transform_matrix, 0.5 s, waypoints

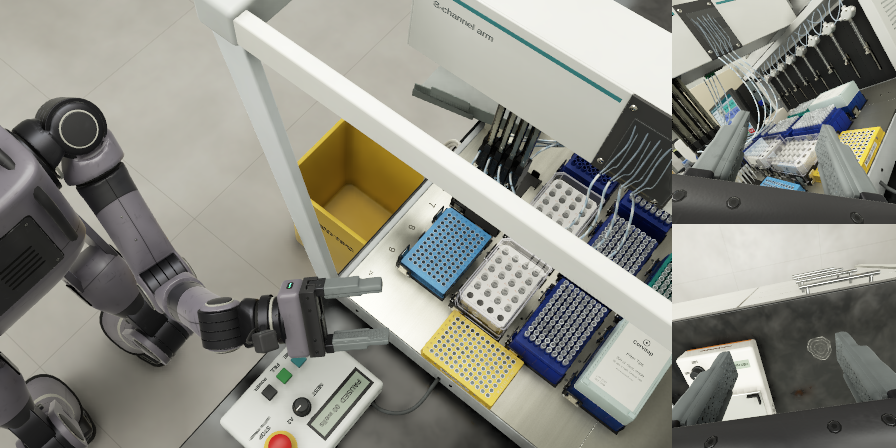R 486 -363 152, 0 0 -100, 0 100 0, 94. L 604 316 138, 73 67 16, 56 -43 -71, 64. Camera 770 51 1041, -29 33 -90, 76 65 -1
right matrix: -1.000 0.001 0.000 0.486 0.001 1.000 0.000 -0.363 0.000 0.000 -1.000 0.152; gripper: 0.094
left matrix: 0.404 0.557 0.726 0.604 -0.605 -0.433 0.668 0.316 0.687 -0.709 0.162 0.138; gripper: 0.064

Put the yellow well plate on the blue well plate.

right matrix: -1.000 0.002 0.000 0.486 0.002 1.000 0.001 -0.363 0.000 0.001 -1.000 0.152
left matrix: 0.367 0.537 0.760 0.629 -0.405 -0.643 0.650 0.324 0.837 -0.546 -0.019 0.125; gripper: 0.061
